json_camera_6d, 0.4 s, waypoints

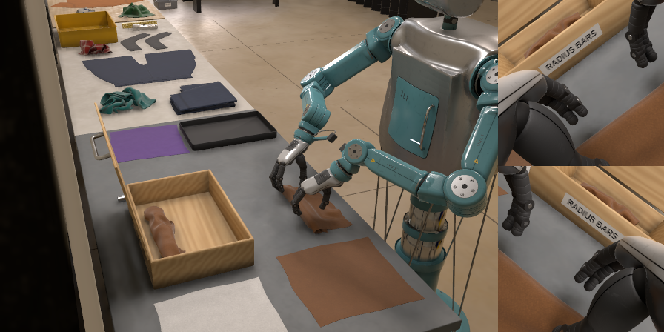R 128 58 1612, 7 95 30, -90 19 -40, 57, tips 15 11 124, 21 83 126, 4 83 125. L 173 116 1510, -7 76 64, 97 -11 23, 57, tips 15 -11 124, 21 -83 125, 4 -83 125. Base. Camera 1736, 0 -87 -48
{"right": {"position": [0.128, 0.058, 1.612], "rotation": [0.438, 0.244, -0.866, -0.896, 0.194, -0.399], "gripper": 0.057, "thumb": [0.015, 0.011, 0.124], "index": [0.021, 0.083, 0.126], "middle": [0.004, 0.083, 0.125]}, "left": {"position": [0.173, 0.116, 1.510], "rotation": [-0.245, -0.639, 0.729, 0.967, -0.110, 0.228], "gripper": 0.057, "thumb": [0.015, -0.011, 0.124], "index": [0.021, -0.083, 0.125], "middle": [0.004, -0.083, 0.125]}, "base": [0.000, 0.000, 0.000]}

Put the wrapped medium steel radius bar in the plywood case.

{"right": {"position": [0.130, 0.095, 1.630], "rotation": [0.436, 0.244, -0.866, -0.897, 0.195, -0.397], "gripper": 0.058, "thumb": [0.015, 0.011, 0.124], "index": [0.021, 0.083, 0.126], "middle": [0.004, 0.082, 0.125]}, "left": {"position": [0.173, 0.150, 1.531], "rotation": [-0.245, -0.639, 0.729, 0.967, -0.110, 0.228], "gripper": 0.057, "thumb": [0.015, -0.011, 0.124], "index": [0.021, -0.083, 0.125], "middle": [0.005, -0.083, 0.125]}, "base": [0.000, 0.000, 0.000]}
